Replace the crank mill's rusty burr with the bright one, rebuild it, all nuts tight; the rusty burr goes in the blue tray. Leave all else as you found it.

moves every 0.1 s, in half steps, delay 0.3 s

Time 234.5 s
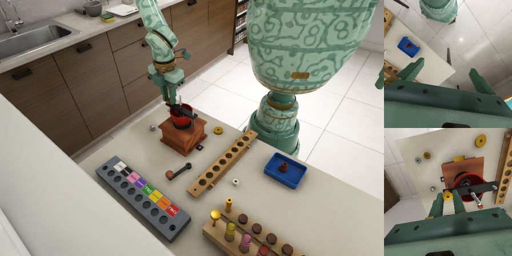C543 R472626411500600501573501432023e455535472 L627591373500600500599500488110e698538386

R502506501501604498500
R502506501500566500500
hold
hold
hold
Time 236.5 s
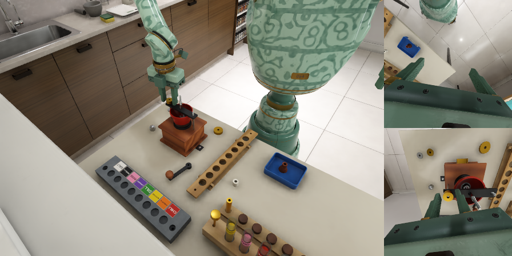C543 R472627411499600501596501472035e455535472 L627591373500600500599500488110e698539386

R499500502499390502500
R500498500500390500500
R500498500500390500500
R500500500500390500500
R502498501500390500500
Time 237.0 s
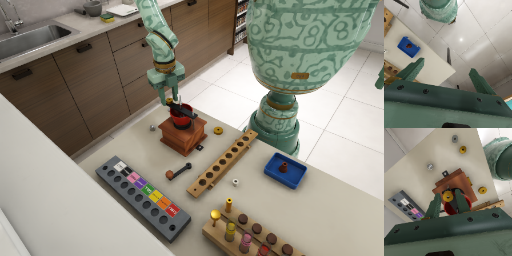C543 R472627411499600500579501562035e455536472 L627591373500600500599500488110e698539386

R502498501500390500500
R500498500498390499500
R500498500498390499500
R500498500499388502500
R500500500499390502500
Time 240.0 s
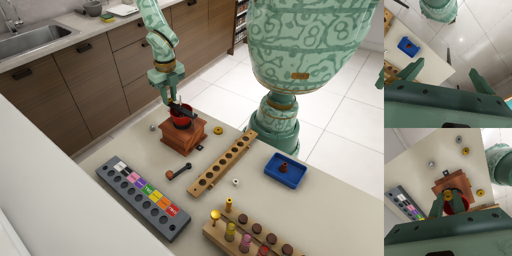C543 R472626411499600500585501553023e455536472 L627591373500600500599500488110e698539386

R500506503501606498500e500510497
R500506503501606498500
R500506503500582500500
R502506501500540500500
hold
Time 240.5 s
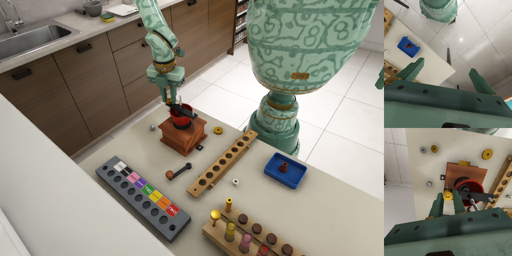C543 R472626411500600500586500450023e455536472 L627591373500600500599500488110e698539386

R502506501501502498500
hold
hold
R502504501
R502502501500500500513
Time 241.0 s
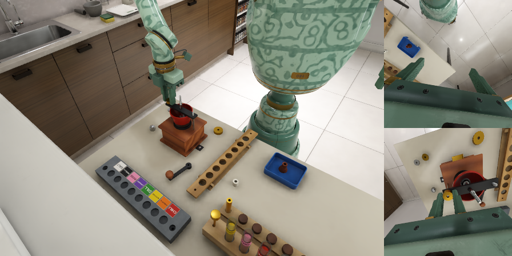C543 R472626411500600500576500435023e455536472 L627591373500600500599500488110e698539386

hold
hold
hold
R499496502
R499480502
R502466504500498500500
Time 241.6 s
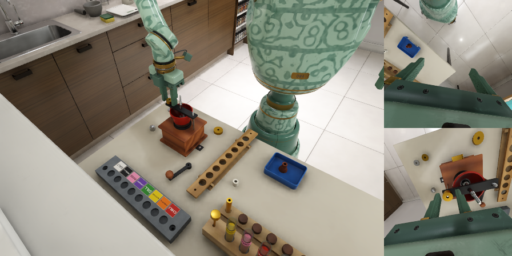C543 R472627411500600500576500435036e455536472 L627591373500600500599500488110e698539386

R504462518502486501500
R506466535502470501500
R509488560500454500500
R511514581501442498500
R509538583501438498500
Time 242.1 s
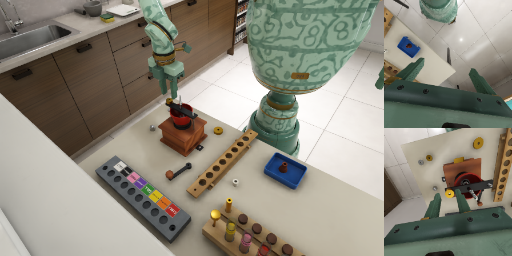C543 R473619415499600501583501444036e457527475 L627591372500600501599500488110e698539386

R510558576500436500500
R509574560498434499500
R506582548500434500500
R504586534500438500500
R503584522500442500500
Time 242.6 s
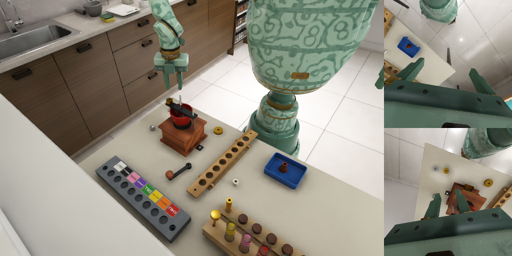C543 R475631435499600500600501499036e460522481 L627591373500600500599500488110e698539386

R502574514500450500500
R501562508500458500500
R499544504500470500500
R499530502499480502500
R500514500499490502500
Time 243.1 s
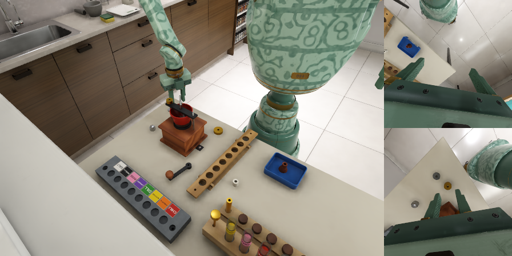C543 R476651440500600500589500546036e456534476 L627591373500600500599500488110e698539386

R500504500
hold
hold
R498516499
R497532500
R499532502
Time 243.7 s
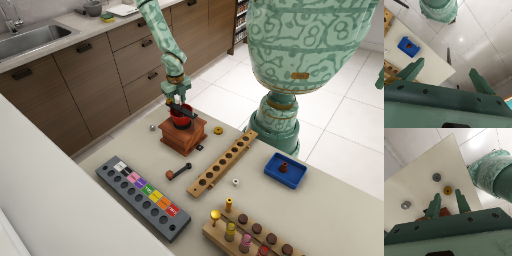C543 R476657441499600500582501557036e455540474 L627591373500600500599500488110e698539386

R500522500
R500514500
R500506500
hold
hold
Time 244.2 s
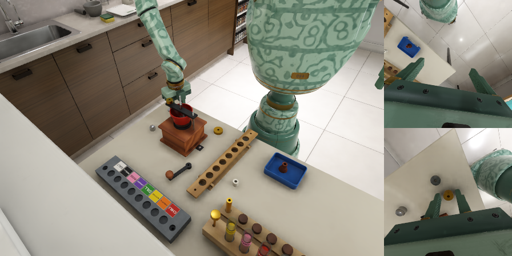C543 R476664441499600500582501557036e454546472 L627591373500600500599500488110e698539386

R500500500500500500465
hold
hold
hold
hold
hold
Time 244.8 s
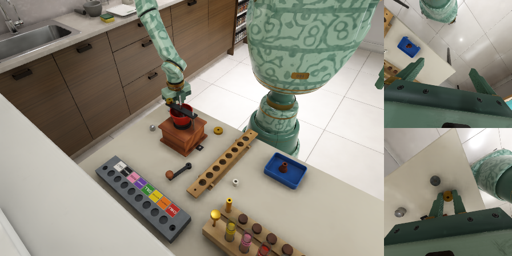C543 R476664441499600500582501557023e454547472 L627591373500600500599500488110e698539386

R502478501
R502456501
R502440501
R500434500500494500500e510448520
R501436498500474500500
R502442497500450500500
R505440494500430500500
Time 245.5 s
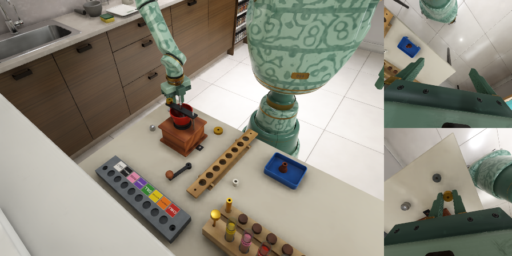C543 R476656441499600500582501557023e455539474 L627591373500600500599500488110e698539386

R506434489500416500500
R507434480500410500500e518448506
R510436475500408500500e516456505
R513440470500410500500e514462501
R515444464500410500500e511472496
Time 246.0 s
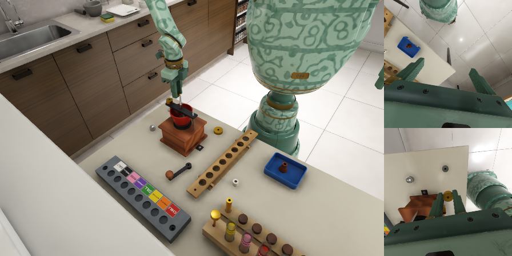C543 R476637439499600499536501593023e459521478 L627591373500600500599500488110e698539386

R517448455500410500500e505486494
R518454451500412500500e499500492
R520460447500410500500e491514488
R520466445498410499500e487530485
R521474440500412497500
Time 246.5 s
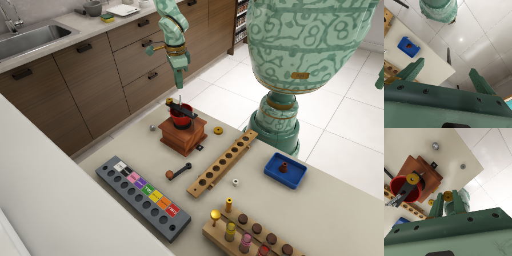C543 R480622430499600499462500592023e462515478 L627591373500600500599500488110e698538386

R523478437500410500500
R524482435500410500500
R523488434498412499500
R519494436498414499500
R516500439497418500500e504676452
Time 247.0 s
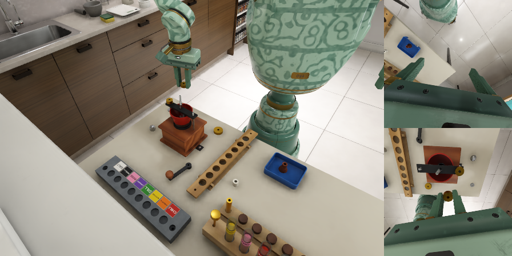C543 R486613412500600500403500524023e456530470 L627591373500600500599500488110e698539386

R513510450499430502500e515630451
R513516460499442502500e519582456
R508528476499464502500
R503538492499484502500
R500538500
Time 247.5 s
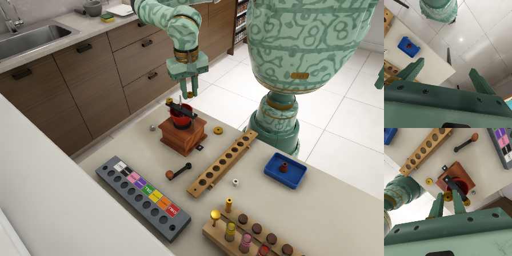C543 R492613396502600501413502451023e456567459 L627591373500600500599500488110e698539386

R499528502
R500516500500500500500
hold
hold
hold
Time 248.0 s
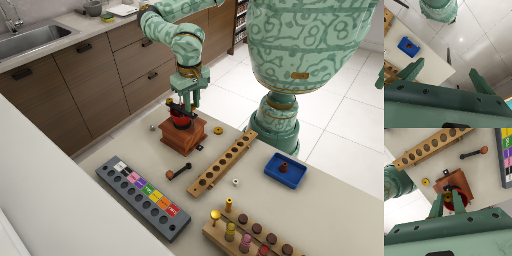C543 R492621394501600500419501441023e458572458 L627591373500600500599500488110e698539386

R502500501
R503502500
R503510500
R500516500
R500518500
R500516500
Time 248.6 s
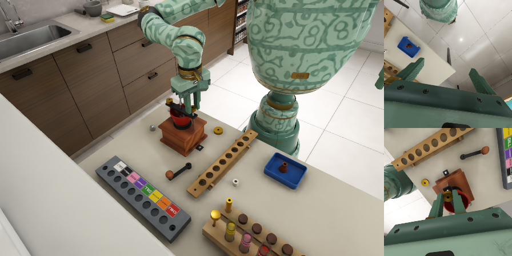C543 R493623394501600500419501441023e459574458 L627591373500600500599500488110e698539386

hold
R499504502
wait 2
R499504502500546500500
R500504500500592500500e496494502
R500504500500608500500
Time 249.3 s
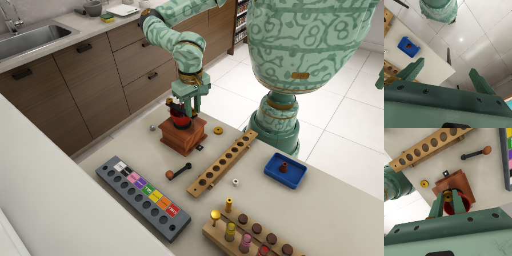C543 R493626393501600500419501441023e459575458 L627591373500600500599500488110e698539386

R500504500500612500500
R500506500500612500500
R500506500500612500500
R502506501501612498500e500498500
R502506501501612498500
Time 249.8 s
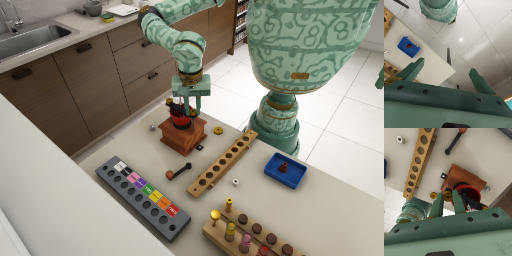C543 R493626393501600499401501511023e458573458 L627591373500600500599500488110e698539386

R502506501501612498500
R502506501501612498500
R502506501501612498500
R502506501501614498500
R502506501501612498500
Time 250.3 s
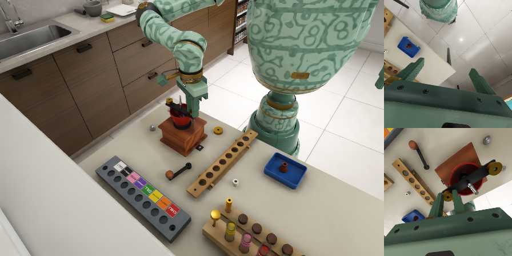C543 R493626393500600499460501592023e457570458 L627591373500600500599500488110e698539386

R502506501500612500500
R500506500500612500500
R500506500501610498500e501504498
R500506500501614498500
R500506500500612500500
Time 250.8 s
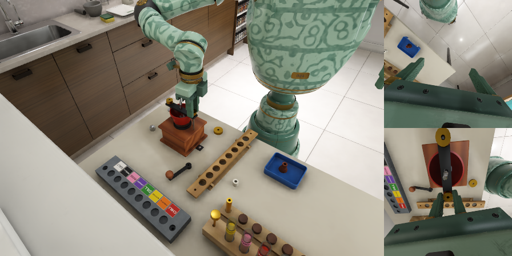C543 R493626394499600499560501580023e457567457 L627591373500600500599500488110e698539386

R500506500500612500500
R500506500501612498500
R500506500501614498500
R500506500500614500500
R500506500500612500500
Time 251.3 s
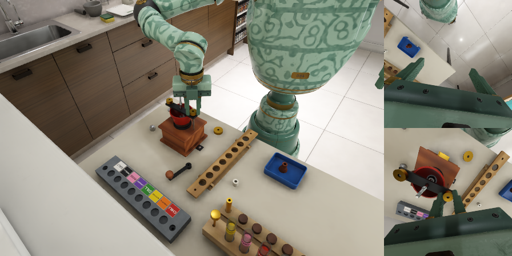C543 R493626394499600501598501480023e456566456 L627591373500600500599500488110e698539386

R500506500500604500500
R500506500500566500500
hold
R500506500500504500500
hold
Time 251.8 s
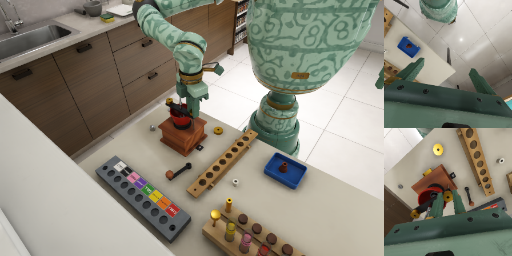C543 R493626394500600501537501407023e456564456 L627591373500600500599500488110e698539386

R500506500500502500513
hold
R500504500500500500500
hold
R502498501500492500500
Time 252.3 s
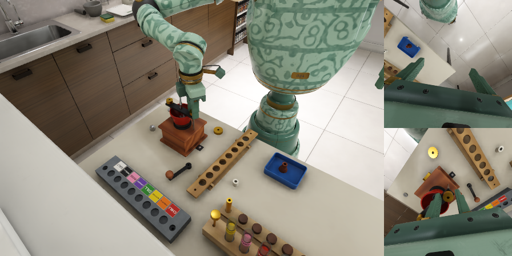C543 R493627393500600501533501406036e456565456 L627591373500600500599500488110e698539386

R500498500500454500500
R500498500500414500500
R499498502500396500500
R499498502500392500500e502510504
R500498500500390500500
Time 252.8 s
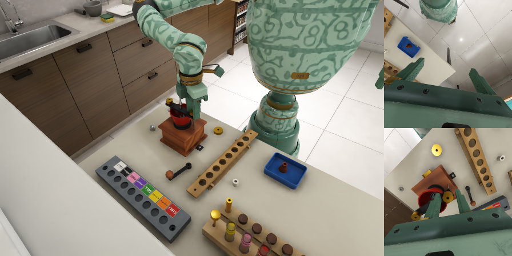C543 R493627393500600501562501422036e456565456 L627591373500600500599500488110e698538386

R500500500500392500500
R500500500500390500500
R502498501498390499500
R502498501497390500500
R499498502499390502500
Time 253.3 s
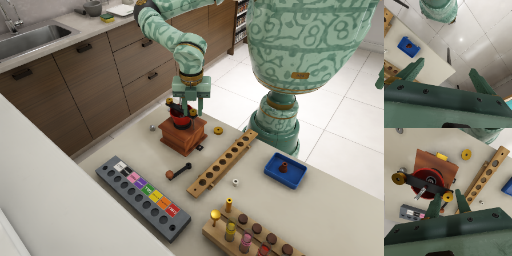C543 R493627393499600501600501502036e457567456 L627591373500600500599500488110e698538386

R500498500500392500500
R500498500500392500500e503512502
R500498500500392500500
R500498500499390502500
R500498500499390502500
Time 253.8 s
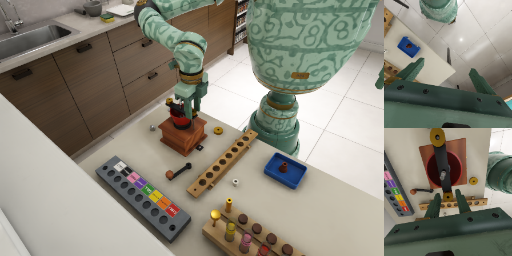C543 R493626393499600500540501592036e457568457 L627591373500600501599500488110e698539386

R502498501500392500500
R500498500500392500500
R500498500500390500500e502512504
R500498500500390500500
R502500501498392499500
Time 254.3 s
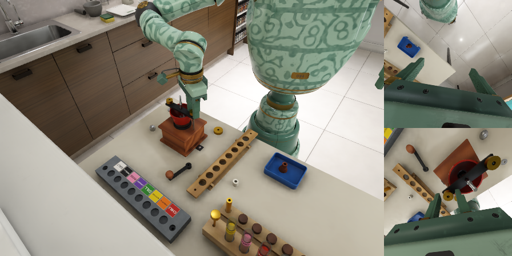C543 R493626393500600499451501587036e457570458 L627591373500600500599500488110e698539386

R502498501498390499500e505514504
R500498503500390500500
R499498502499392502500
R500500500499398502465
R500498500500438500500
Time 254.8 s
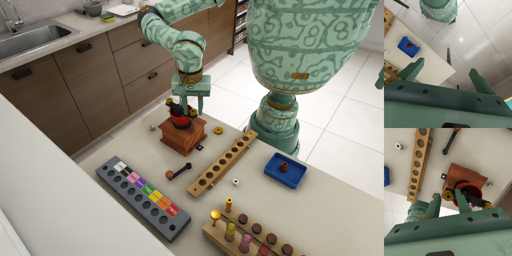C543 R493626394501600500400501492036e459574458 L627591373500600500599500488110e698539386

R500498500500478500500
hold
R500498500500508500500
R500500500500546500500e499498502
R500500500500588500500
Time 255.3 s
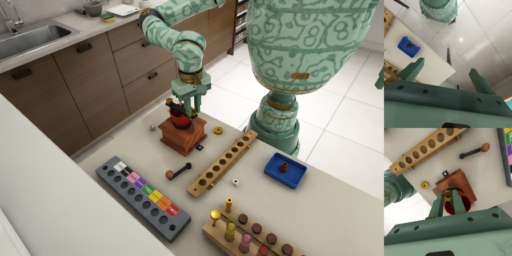C543 R493626394501600500416500446023e459575458 L627591373500600500599500488110e698539386

R500502500500608500500
R500502500501610498500e497492500
R500504500501610498500
R500504500500610500500
R500506500500612500500
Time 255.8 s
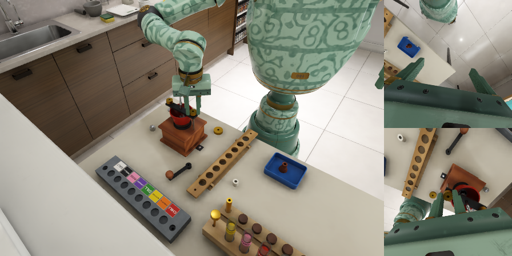C543 R493626393500600499400500508023e458573458 L627591373500600500599500488110e698539386

R500506500500612500500
R500506500500610500500
R502506501501610498500
R502506501501610498500e500500500
R500506500500610500500
